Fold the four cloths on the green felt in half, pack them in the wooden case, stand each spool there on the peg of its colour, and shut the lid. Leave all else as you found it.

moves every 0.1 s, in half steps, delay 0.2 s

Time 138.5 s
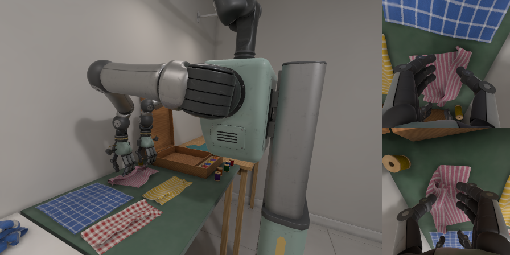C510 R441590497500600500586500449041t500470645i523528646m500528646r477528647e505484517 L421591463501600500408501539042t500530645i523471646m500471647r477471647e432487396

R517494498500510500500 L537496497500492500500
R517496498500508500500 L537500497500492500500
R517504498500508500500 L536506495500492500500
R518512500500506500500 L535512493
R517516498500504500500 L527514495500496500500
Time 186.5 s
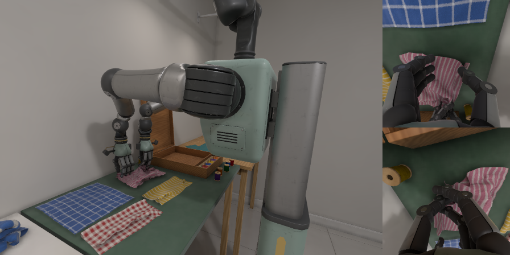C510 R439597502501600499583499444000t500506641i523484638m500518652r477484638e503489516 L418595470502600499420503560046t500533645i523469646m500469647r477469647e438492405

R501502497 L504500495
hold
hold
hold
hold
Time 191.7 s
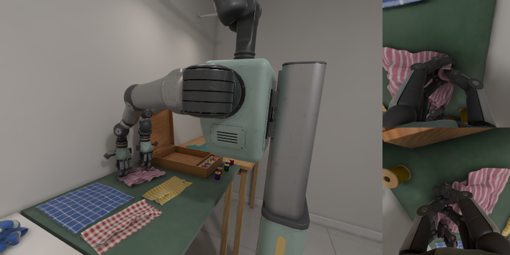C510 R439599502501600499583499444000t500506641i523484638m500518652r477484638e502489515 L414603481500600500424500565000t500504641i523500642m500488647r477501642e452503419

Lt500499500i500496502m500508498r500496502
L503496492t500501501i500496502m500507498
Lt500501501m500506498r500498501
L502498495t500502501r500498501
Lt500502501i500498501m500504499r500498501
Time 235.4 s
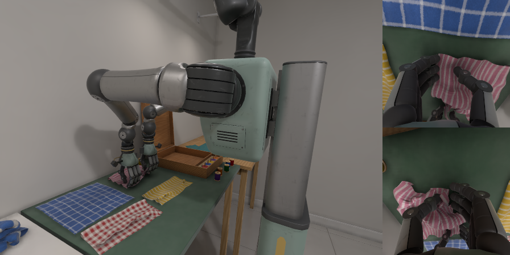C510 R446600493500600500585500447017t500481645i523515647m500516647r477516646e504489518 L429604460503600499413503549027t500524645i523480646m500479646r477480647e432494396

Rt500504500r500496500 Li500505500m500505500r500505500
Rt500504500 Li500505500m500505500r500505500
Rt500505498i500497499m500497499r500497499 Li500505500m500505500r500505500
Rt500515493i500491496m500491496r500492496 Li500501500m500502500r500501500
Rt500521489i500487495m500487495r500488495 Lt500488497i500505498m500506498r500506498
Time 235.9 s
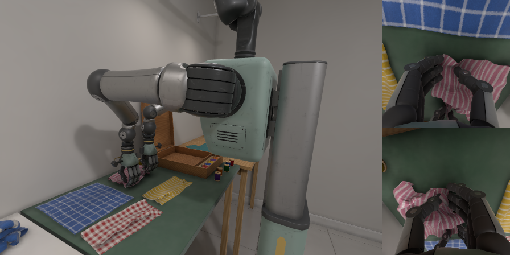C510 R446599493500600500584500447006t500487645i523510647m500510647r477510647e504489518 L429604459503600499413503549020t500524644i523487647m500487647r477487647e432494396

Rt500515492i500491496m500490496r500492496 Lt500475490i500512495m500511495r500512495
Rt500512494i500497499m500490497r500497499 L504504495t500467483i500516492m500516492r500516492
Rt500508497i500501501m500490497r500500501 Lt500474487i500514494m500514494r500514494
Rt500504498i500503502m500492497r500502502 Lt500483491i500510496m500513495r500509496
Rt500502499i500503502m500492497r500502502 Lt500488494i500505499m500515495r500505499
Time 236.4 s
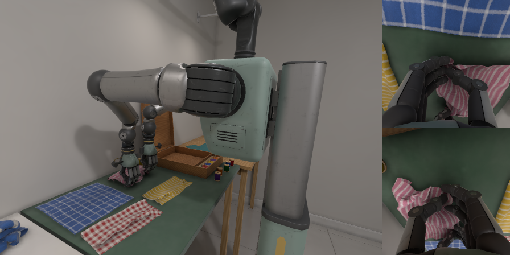C510 R446600493500600500584500447000t500494642i523499642m500510647r477501642e504489518 L429604459503600498413504549000t500504637i523500641m500495643r477501641e432495396

Rt500500501i500503502m500493498r500502502 Lt500489495
Rt500499501i500503501m500494498r500503501 Lt500492497i500500502m500515495r500500502
Rt500498501i500503501 Lt500494498i500499502m500514495r500499502
Rt500498501i500502501m500495498r500502501 Lt500497500i500497503m500512496r500497503
Rt500498501 Lt500500501i500496503m500510497r500496503
Rt500498501i500501501r500501501 Lt500502502i500495503m500508498r500496503
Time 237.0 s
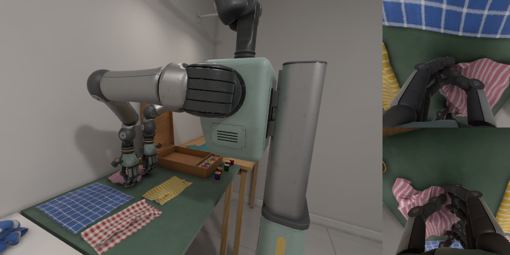C510 R446599493500600500584500447000t500492643i523504645m500509647r477505645e504489518 L429604459504600498413504549000t500502639i523506641m500493646r477506641e432495396

Rm500497499 Lt500504502m500507498r500496502
Lt500504502i500497502m500506498r500497502
Ri500501500r500501500 Lt500504503i500497502m500505499r500497502
Rt500499501 Lt500504503
Lt500504502i500498501m500504499r500498501
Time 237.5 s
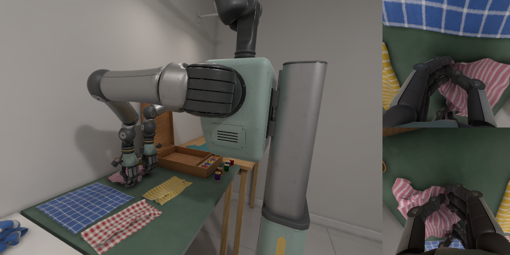C510 R446599493500600500584500447000t500490644i523506646m500508647r477507646e504489518 L430604459504600498413504549000t500507642i523500645m500494647r477500645e432494396

hold
Rm500499500 Lt500502501i500499501
Lt500502501
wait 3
L499498498501500502500t500503501i500497501m500499500r500497501
L499494498503500505500t500509501i500488501m500491501r500487502
L500488500t500515501i500482500m500480500r500482501
L502482499t500516501i500479500m500478500r500479500
L500482500t500511500i500483500r500483500
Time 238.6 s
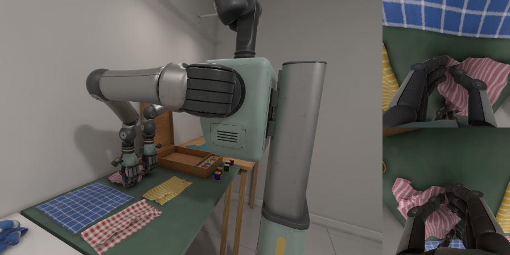C510 R446600493500600500584500447000t500489645i523506646m500507647r477507646e504489518 L429603459502600499413502549007t500516645i523492647m500491647r477492647e432494396

L500486500r500489500
L502490499m500497500
L502494499
L501496497
hold
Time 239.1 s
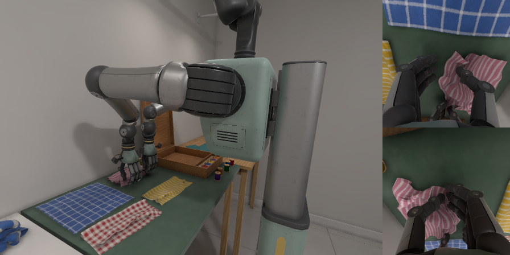C510 R446599493500600500584500447000t500489645i523506646m500507647r477507646e504489518 L429600460502600499413502549039t500529645i523473647m500472647r477472647e431492395

hold
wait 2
L496494502500504500500
L491490505500512500500
L488490506502518499500
L484494508501520497500
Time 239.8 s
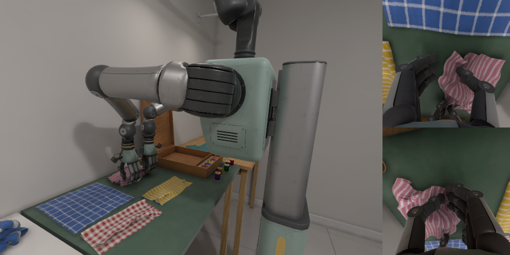C510 R446599493500600500584500447000t500489645i523506646m500507647r477507646e504489518 L428599460502600499414502552039t500529645i523472647m500472647r477472647e432491395

L483498507499518498500
L485502506500512500500
L489510506
L494516501500502500500
L497518499
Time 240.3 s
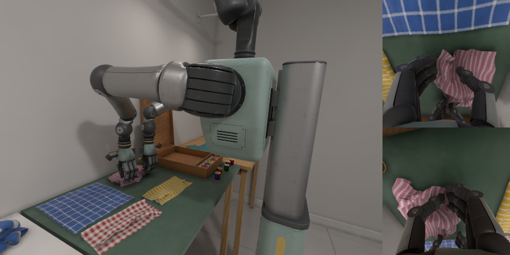C510 R446600493500600500584500447000t500489645i523506646m500507647r477507646e504489518 L424599463503600499423503564039t500529645i523472647m500472647r477472647e433490398

L500516500
L502512499
L503508496
hold
hold
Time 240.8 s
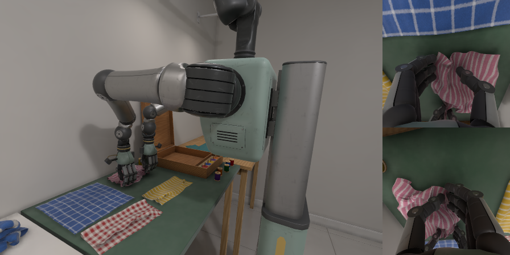C510 R446600493500600500585500447000t500489645i523506646m500507647r477507646e504489518 L423603463503600498423503564039t500529645i523472647m500472647r477472647e434494400

Lt500496500i500504500m500504500r500505500
Lt500495500i500506500m500506500r500506500
Lt500495500r500506500
Lt500495500i500506500m500506500r500506500
Lt500495500i500506500m500506500r500506500
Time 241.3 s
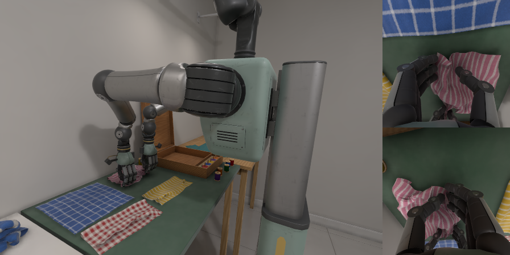C510 R446600493500600500584500447000t500489645i523506646m500507647r477507646e504489518 L423603463503600499423503564032t500526645i523477647m500477647r477477647e434494400

Lt500495500i500506500m500506500r500506500
Lt500495500i500506500m500506500r500506500
Lt500495500i500506500m500506500r500506500
Lt500495500i500506500m500506500r500506500
Lt500495500i500505500m500505500
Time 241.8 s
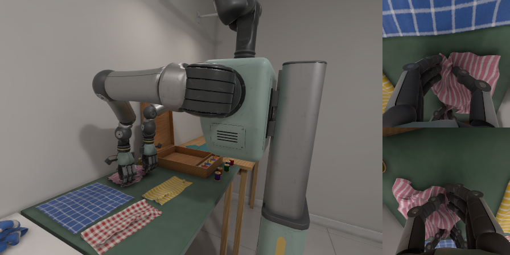C510 R446600493500600500584500447000t500489645i523506646m500507647r477507646e504489518 L423603463503600499423503564019t500521645i523484647m500484647r477485647e434494400

Lt500495500
Lt500495500
Lt500495500
Lt500490495i500507497m500507497r500507497
Lt500481490i500512495m500512495r500513495
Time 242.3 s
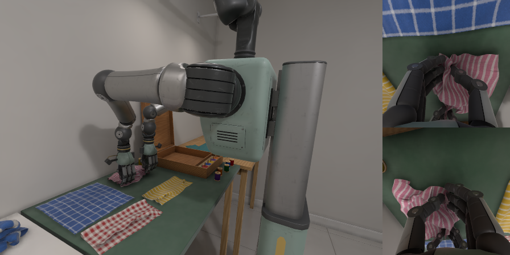C510 R446600493500600500584500447000t500489645i523506646m500507647r477507646e504489518 L423603463503600499423503564007t500515645i523490647m500490647r477489647e434494400

Li500512495m500512495
Lt500489495i500505498m500509497r500506498
Lt500493497i500500501m500508497r500500501
Lt500496499i500497502m500507498r500498502
Lt500498500i500496502m500506499r500497502
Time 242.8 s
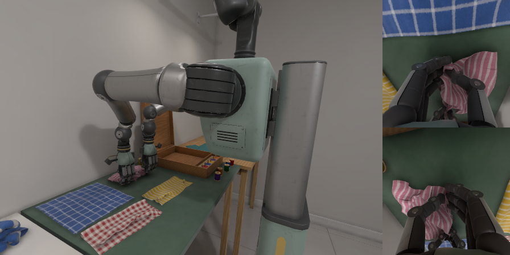C510 R446599493500600500585500447000t500489645i523506646m500507647r477507646e504489518 L423604463503600499423503564000t500507642i523501643m500491646r477501643e434494400

Lt500500501m500505499r500497501
Lt500501501i500497502
Lr500498501
Lt500501501m500504499
hold
Lt500501500
Lt500501500
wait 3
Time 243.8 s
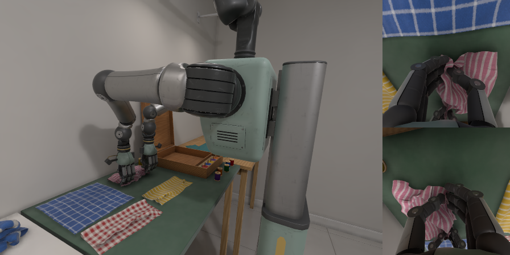C510 R446600493500600500584500447000t500489645i523506646m500507647r477507646e504489518 L423604463503600498423503564000t500511644i523496646m500493647r477496646e434494400

Li500499500r500499500
hold
hold
Rt500503499m500498497
hold
Rt500503499
hold
Rm500497499
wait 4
R503484501 L501488497501498502500
R505470502500498500500 L503476496501496502500
R508456503 L506464495501494502500
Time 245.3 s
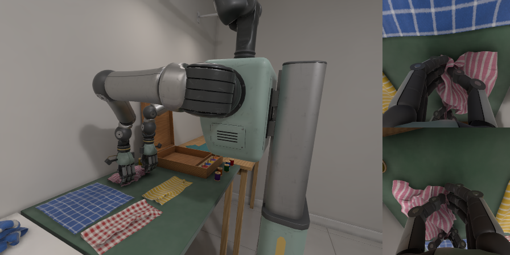C510 R446599493500600500585500447000t500490644i523506646m500508645r477507646e505489518 L423603463503600499423503564000t500511644i523495646m500493647r477495646e434494399

R508446503500498500500 L510456493501494502500e498466492
R510444502500498500500e513464503 L509452491501494502500e496466488
R513444503500498500500 L511450490501492502500
R513444503500498500500 L512450489501492502500
R515446499500498500500 L514454488500494500500
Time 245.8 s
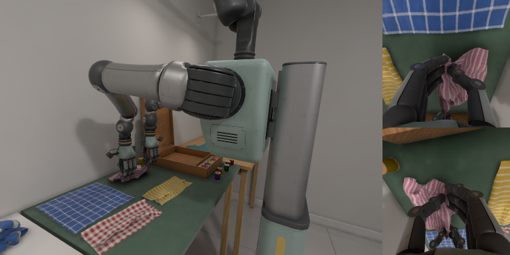C510 R447588494500600500585500448000t500490644i523506646m500508645r477507646e508482520 L425594462501600499420501560000t500511644i523495646m500493647r477495646e433487396

R517446498500498500500 L519452488500494500500
R518446495 L519452484500494500500
R520444494500498500500 L521450484500494500500
R521446493502496499500 L520450483500494500500
R519446493 L521450484500494500500
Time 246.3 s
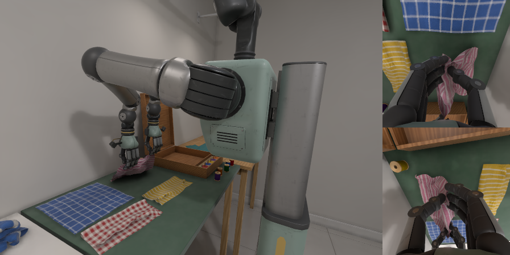C510 R451573494499600500586500449000t500490644i523506646m500508645r477507646e515473523 L429581459500600500416500555000t500511644i523495646m500493647r477495646e431479391

R517444493499498498500 L519450485
R519446493e517468498 L519450485500496500500
R518446491500498500500e516458492 L521450484500496500500
R518446491e518452486 L523448484500496500500e510456488
R518448491500498500500e517460489 L521450484500496500500e518450491
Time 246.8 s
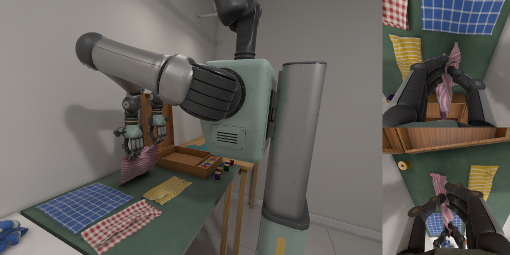C510 R457559493500600500587500451000t500490644i523506646m500508645r477507646e521465523 L434568455500600500414500551000t500511644i523495646m500493647r477495646e431471385

R518452491500498500500e514472493 L519456485500496500500e513462491
R514458493500498500500e512472489 L516462487499496498500
R510470493e509472486 L513472491
R506480495499498498500e505478488 L510480493500498500500
R504488495
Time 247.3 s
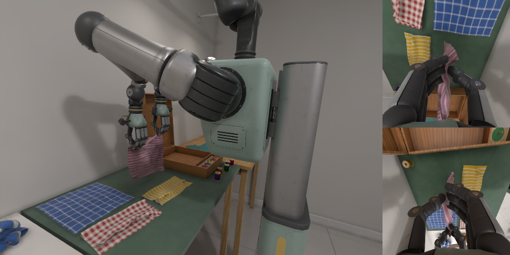C510 R461546491499600500588501453000t500490644i523506646m500508645r477507646e527454521 L439555452500600500412500547000t500511644i523495646m500493647r477495646e433460381

L503496496
hold
hold
hold
hold
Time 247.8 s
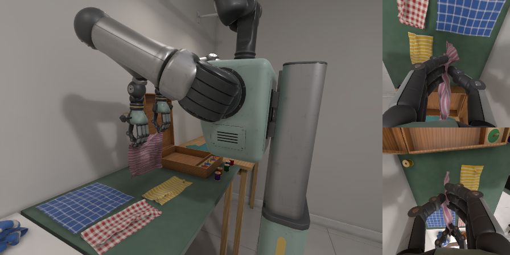C510 R462543491500600500589500454000t500490645i523506646m500508645r477507646e528451520 L441553451500600500411500546000t500511644i523495646m500493647r477495646e434459380

hold
hold
hold
hold
hold
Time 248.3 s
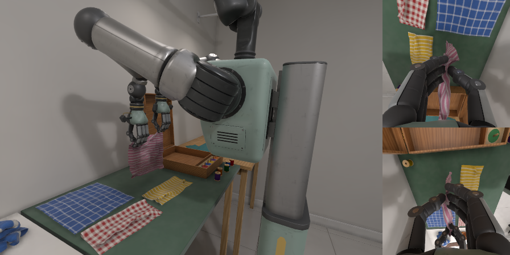C510 R462543491500600500589500454000t500490644i523506646m500508645r477507646e528451520 L441553451500600500411500546000t500511644i523495646m500493647r477495646e434459380

hold
hold
hold
R502498499
hold
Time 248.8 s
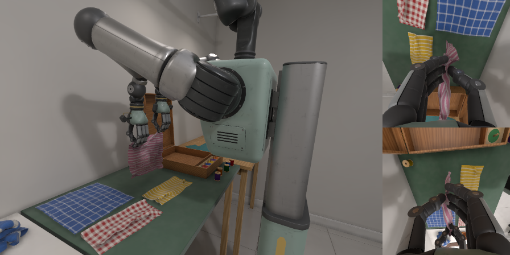C510 R462543491500600500589500454000t500490644i523506646m500508645r477507646e528451520 L441553451500600500411500546000t500511644i523495646m500493647r477495646e434459380

hold
hold
hold
hold
hold
R511504487 L511504487
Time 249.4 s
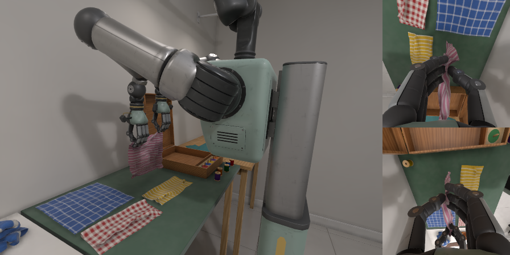C510 R462543491500600500589500454000t500490645i523506646m500508645r477507646e528451520 L441553451500600500411500546000t500511644i523495646m500493647r477495646e434459380

R523512479 L521510476
R527520475 L526520471
R524526476 L521528476
R511534487 L509534486
R497538499 L495538498
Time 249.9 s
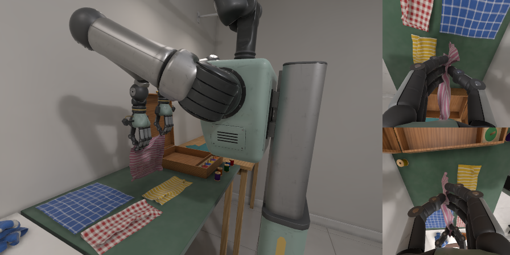C510 R466546487500600500589500454000t500490644i523506646m500508645r477507646e529452521 L445557447500600500411500546000t500511644i523495646m500493647r477495646e432460378

R484538508 L483538507
R475534513 L475534513
R470530516e474514493 L470530516
R467526519 L469526518
R467524519501500502500 L467524519
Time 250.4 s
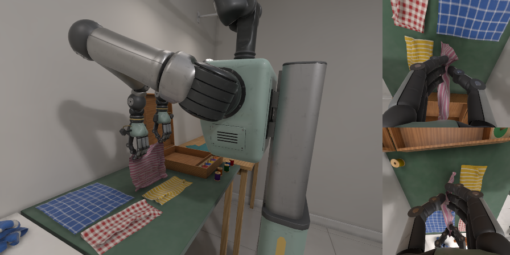C510 R463556488501600500589499454000t500490644i523506646m500508645r477507646e524458522 L441567448500600500411500546000t500511644i523495646m500493647r477495646e430466380

R469526518 L466526517
R469528518 L468528517
R468528517 L470528516
R470528516 L470528516
R470528516 L470530516
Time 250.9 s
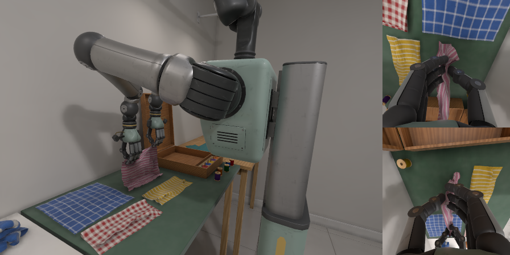C510 R453564494500600500589500454000t500490644i523506646m500508646r477507646e518462520 L431574454500600500411500546000t500511644i523495646m500493647r477495646e430472385

R473530516 L472530515
R473532516 L474532516e508524529
R472532515 L474532516e509520527
R473532514 L473532514
R479528511503500501500e477538494 L477530512
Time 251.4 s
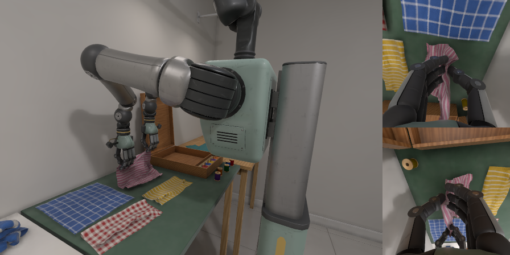C510 R444573499500600499589500454000t500490644i523506646m500508646r477507646e511468518 L423583459500600500411500547000t500511644i523495646m500493647r477495646e431478391

R482524509 L481524507
R488518506 L489518506
R491512505 L493512504
R498506501 L496506500
hold
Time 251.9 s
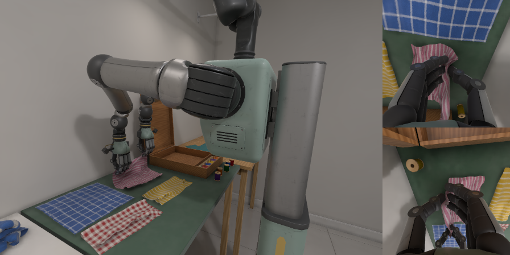C510 R439580502500600500589500454000t500490644i523506646m500508646r477507646e506475516 L417590462500600500412500547000t500511644i523495646m500493647r477495646e433484396

hold
hold
R508500494 L504500495
R516502487500502500500 L508502494500502500500
R523506484500504500500 L512504494500504500500
R528510481500504500500 L514504493500504500500
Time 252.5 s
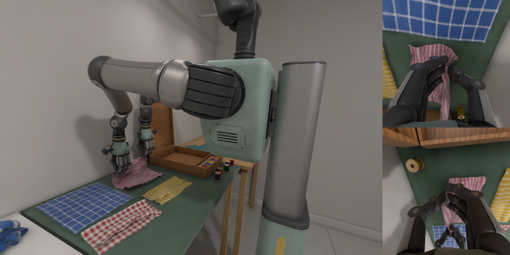C510 R439581502500600500589500454000t500490644i523506646m500508646r477507646e505476516 L417591462500600500411500547000t500511644i523495646m500493647r477495646e433484396

R532514479500504500500 L513504491500504500500
R532514479500504500500 L513504491500504500500
R530514480500504500500 L515506490500504500500
R528514481500504500500 L515506490
R528516481499504498500 L518506491500504500500
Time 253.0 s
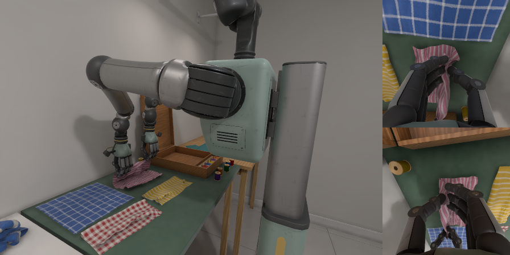C510 R446585497500600500587500451000t500490644i523506646m500508645r477507646e509478519 L420593460500600500413500550000t500511644i523495646m500493647r477495646e432485395

R527518482500504500500 L518504491
R527520482500504500500 L518504491502504499500
R527520482 L517506489
R527520482500502500500 L515508490500504500500
R525522483500504500500 L513508491
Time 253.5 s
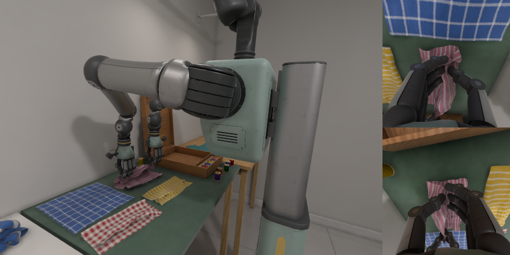C510 R454590493500600500585500447000t500490644i523506646m500508645r477507646e511480522 L424595458500600500415500553000t500511644i523495646m500493647r477495646e431485393

R523524484 L512510494
R521524484 L508514494
R517524489e494508497 L504516495
R512522492e495512498 L501518497
R506516495e495512498 L501516497
